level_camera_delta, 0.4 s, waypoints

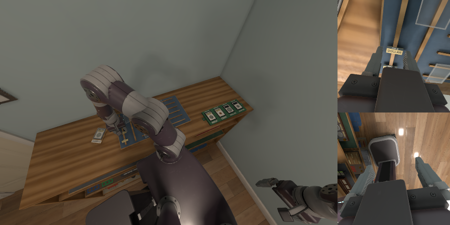R 402 544 -32, 0 100 0, 52 0 -85, 94. L -311 688 310, 0 100 0, 91 0 41, 49. Base. Head 59 56. Camera 736, 0 83 55, 100 0 0

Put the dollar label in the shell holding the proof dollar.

L502517501 E499500
